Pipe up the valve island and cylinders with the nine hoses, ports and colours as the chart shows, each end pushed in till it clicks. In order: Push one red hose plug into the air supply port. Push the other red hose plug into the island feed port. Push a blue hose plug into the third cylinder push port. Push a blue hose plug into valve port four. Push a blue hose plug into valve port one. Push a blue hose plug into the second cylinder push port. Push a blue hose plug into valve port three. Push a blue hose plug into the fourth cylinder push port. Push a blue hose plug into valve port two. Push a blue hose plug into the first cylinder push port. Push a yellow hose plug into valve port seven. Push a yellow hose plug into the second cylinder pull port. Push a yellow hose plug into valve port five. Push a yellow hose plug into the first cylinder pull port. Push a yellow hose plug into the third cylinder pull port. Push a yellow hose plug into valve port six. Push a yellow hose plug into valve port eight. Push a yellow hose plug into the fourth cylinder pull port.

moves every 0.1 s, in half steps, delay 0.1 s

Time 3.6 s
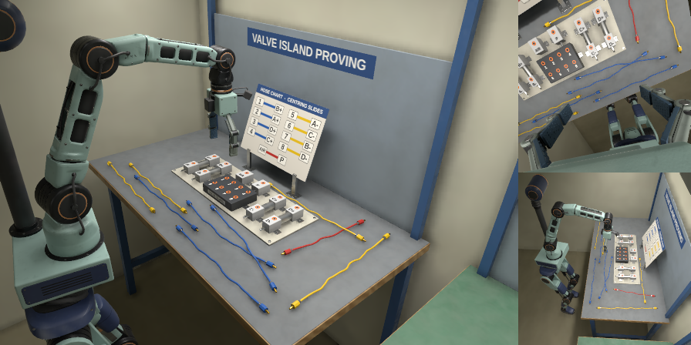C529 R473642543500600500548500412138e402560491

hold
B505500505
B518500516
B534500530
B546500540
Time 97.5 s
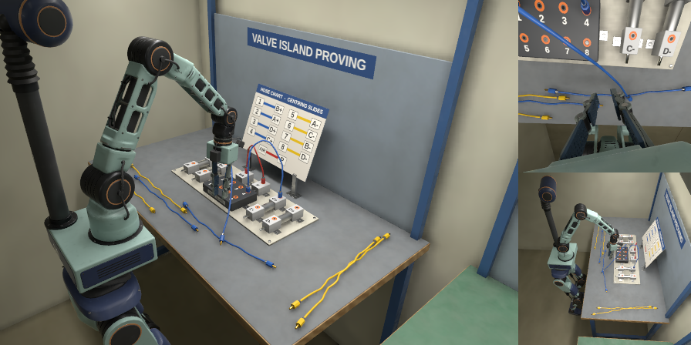C529 R468694557492599487586500449030e430565517

R512516436472474512500
R509526442473476510500
R506538448473476507500
R502548460475478506500
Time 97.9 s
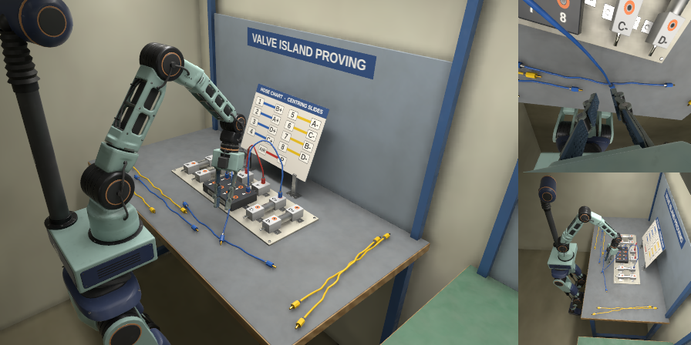C529 R471697543487593466594501466030e436570522

R498550479480482503500
R500544489487488502500
R500530494493494502500
R500516497497496500500
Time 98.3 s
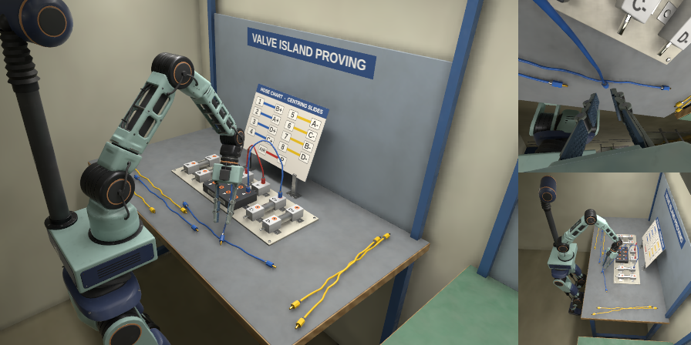C529 R471708537489587451598500479030e441579531

hold
hold
hold
hold
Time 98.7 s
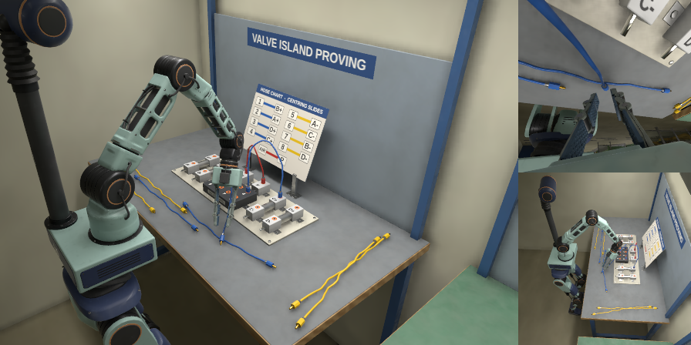C529 R471710537490586450598500481030e441580532

R500524489503496500497
R500546477504492499500
R500548477503492500500
R500532489
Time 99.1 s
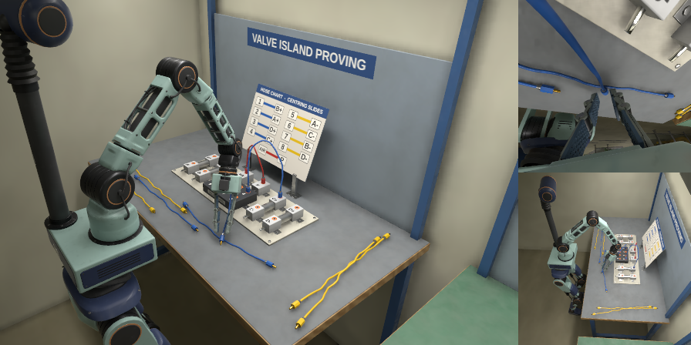C529 R471716534492587451599500484027e442581533

R500520494
R500510497501500499500
hold
hold
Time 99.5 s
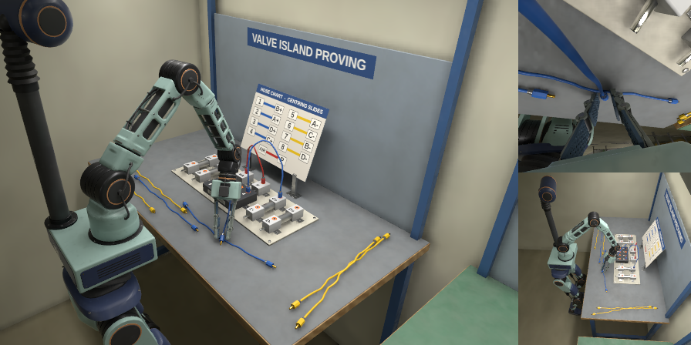C529 R471720532493587451599500485027e444584534

R500500500
hold
R500500500500500500473
hold
hold
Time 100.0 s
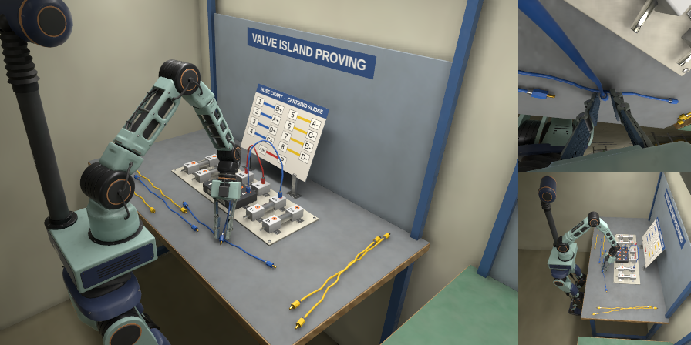C529 R471720532493587451599500485021e444584534

hold
hold
hold
R500496500
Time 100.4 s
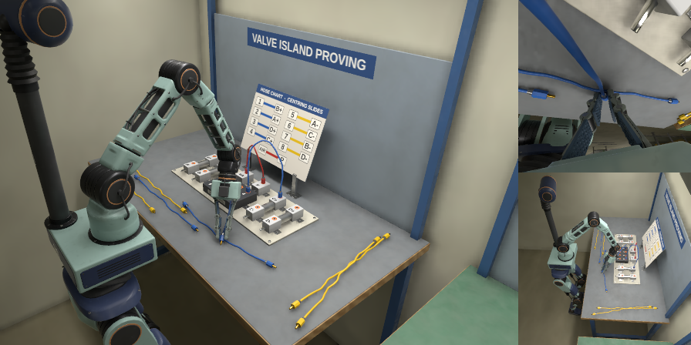C529 R471720532493587451599500485015e444584534

R500476500503502500500
R501450501508506500500
R497430517517512497500
R498422540521516495500
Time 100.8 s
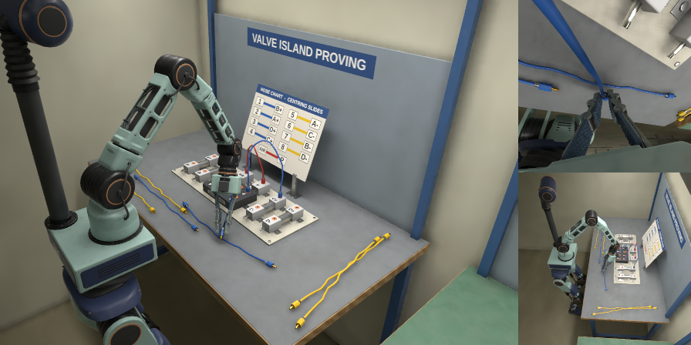C529 R471713533492589456598500482015e442579530

R494436569524516495500
R493458591524516495500
R492470601524518493500
R490476605527518493500
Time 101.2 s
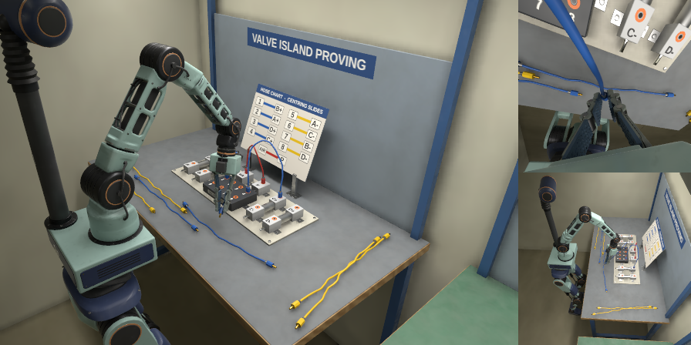C529 R470700549492596474595500470015e435570521

R489482606525516491500
R489486606524516490500
R487488608525518488500
R489490606525518488500
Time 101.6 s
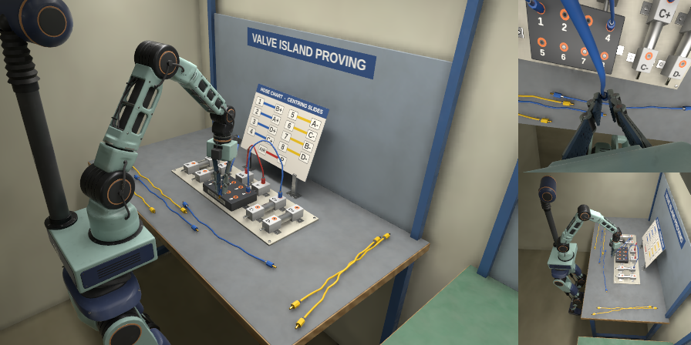C529 R467696573497600492591499458015e432569523

R487492605524516490500
R487494605522514488500
R487494605522516486500
R487492605522516486500
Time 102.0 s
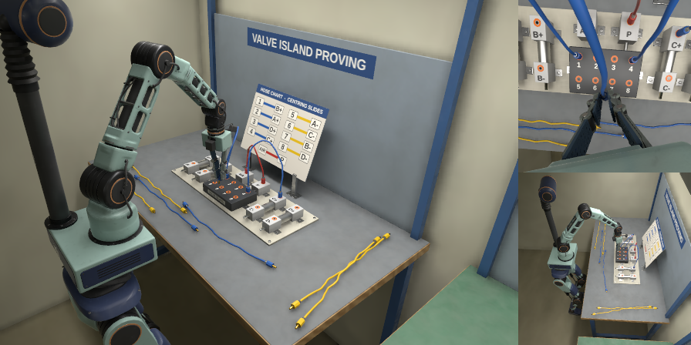C529 R465694596506599509584500447015e428570528

R487494605521516484500
R486496606521516484500
R486496606521516484500
R489496606521516481500
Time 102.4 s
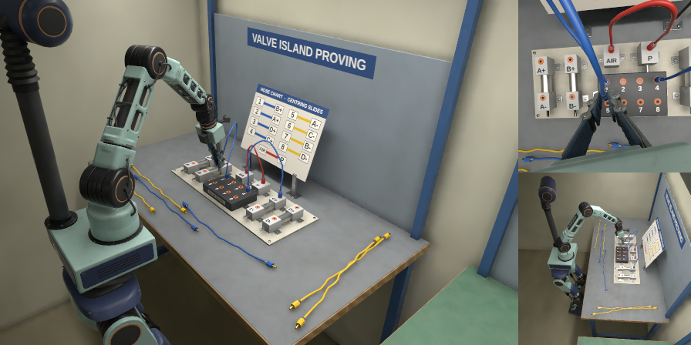C529 R462693619519596523577500436015e421574537

R493498605520516480500
R494500606520516480500
R511506600520516480500
R525516586517516480500
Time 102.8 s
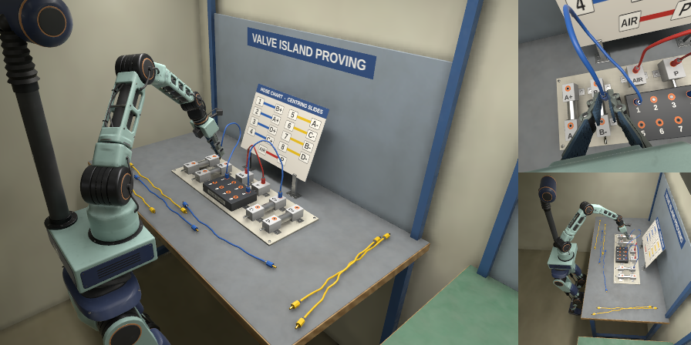C529 R460693643534588532568500427015e409583549

R526532556514510486500
R519542527508504491500
R511534505
R506522497
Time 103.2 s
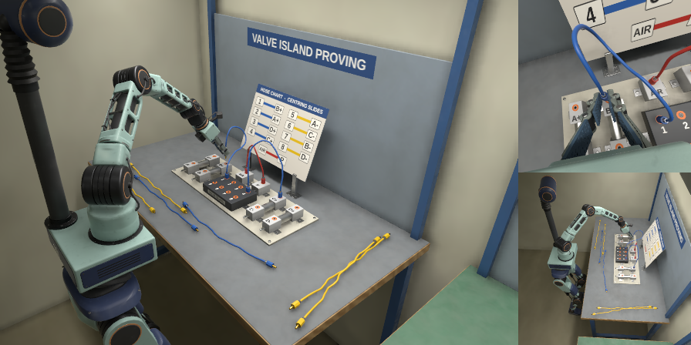C529 R464700653544582536563500423015e402595559

R503512497
hold
hold
hold
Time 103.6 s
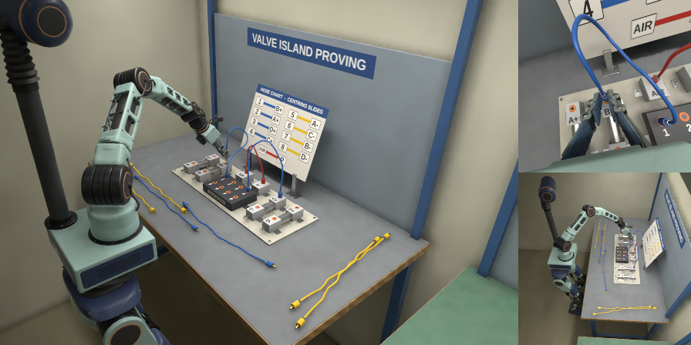C529 R465702653544582537564500423015e402597560

hold
hold
R496510499501502496500
R494518497501500493500
R496516499503500494500
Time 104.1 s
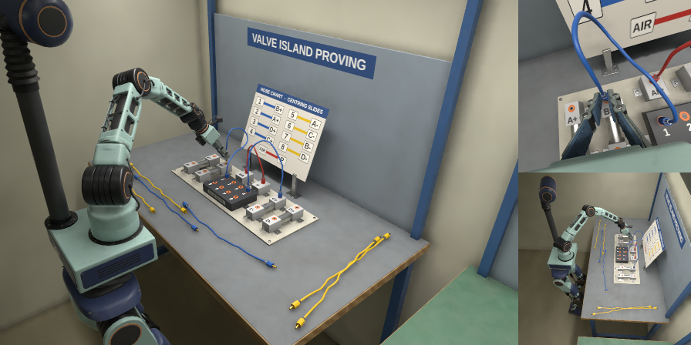C529 R464704653545581537563500422015e401598561

R500508500
R501508499
R500510500
R500514500
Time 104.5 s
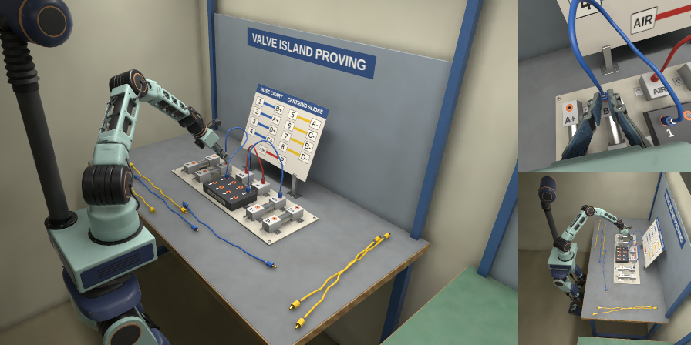C529 R464706653547580537563499422015e398599562

R500516500499500501500
R499516499
hold
hold
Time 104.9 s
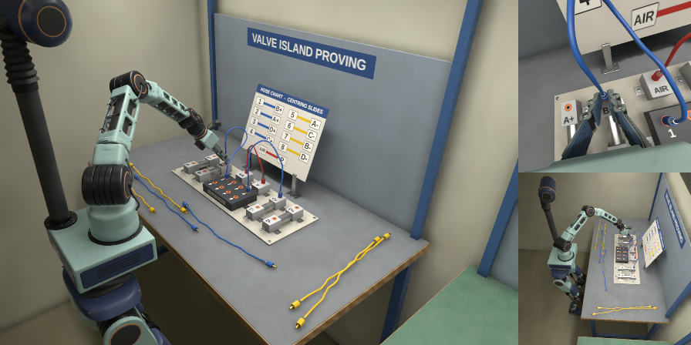C529 R464708653547580537563499422015e398601562

hold
hold
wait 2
R499508499
R499514499
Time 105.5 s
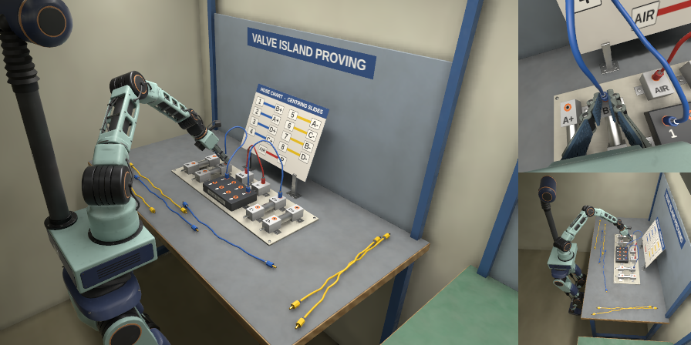C529 R464708653547580537563499422015e398601563

R499522499497500503500
R499528499
R499534499
R499534499494500503500
